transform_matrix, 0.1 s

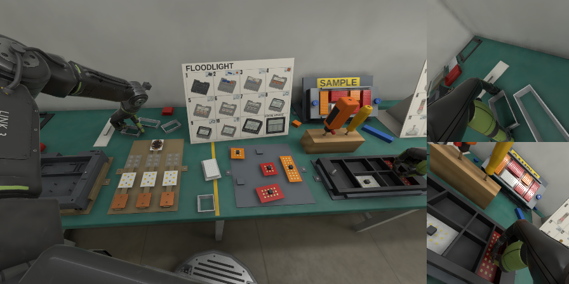R 522 -541 26, 2 1 -100, 97 25 2, 0, tips 16 36 124, 17 58 125, 6 45 63, -10 43 56, -22 42 51. L 531 477 13, -1 0 -100, -1 -100 0, 92, tips 15 7 124, 23 -97 127, 6 -101 125, -10 -40 66, -21 -39 60. Base. Head 12 48. Camera 99 16 507, 65 14 -74, 21 -98 0
right matrix: -0.247 0.969 0.021 0.522 0.969 0.247 0.008 -0.541 0.003 0.022 -1.000 0.026; gripper: 0.000; thumb: 0.016 0.036 0.124; index: 0.017 0.058 0.125; middle: 0.006 0.045 0.063; ring: -0.010 0.043 0.056; little: -0.022 0.042 0.051
left matrix: 1.000 -0.013 -0.010 0.531 -0.013 -1.000 -0.001 0.477 -0.010 0.001 -1.000 0.013; gripper: 0.092; thumb: 0.015 0.007 0.124; index: 0.023 -0.097 0.127; middle: 0.006 -0.101 0.125; ring: -0.010 -0.040 0.066; little: -0.021 -0.039 0.060
base: 0.000 0.000 0.000
head: 0.210 0.839

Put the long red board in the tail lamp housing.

right matrix: -0.247 0.969 0.021 0.522 0.969 0.247 0.008 -0.542 0.003 0.022 -1.000 0.025; thumb: 0.017 0.046 0.121; index: 0.018 0.048 0.121; middle: 0.006 0.045 0.062; little: -0.021 0.042 0.051
left matrix: 1.000 -0.012 -0.010 0.531 -0.012 -1.000 0.000 0.478 -0.010 0.001 -1.000 0.015; gripper: 0.094; thumb: 0.015 0.008 0.125; index: 0.024 -0.101 0.126; little: -0.021 -0.039 0.059
